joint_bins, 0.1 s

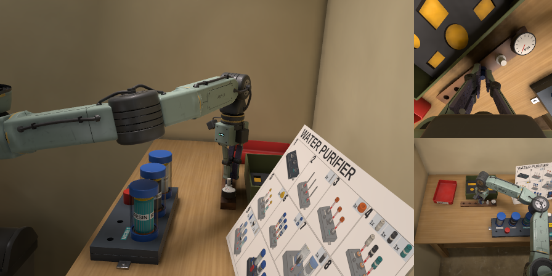R joints 30 102 -91 79 102 -92 104, 808 106 55, 0 0 -100, -82 -58 0, 9. Torso joints 607. Base. Camera 530 -863 459, 20 94 -29, 98 -20 4

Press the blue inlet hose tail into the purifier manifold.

128 128 128 128 128 128 128 1 128 128 128 128
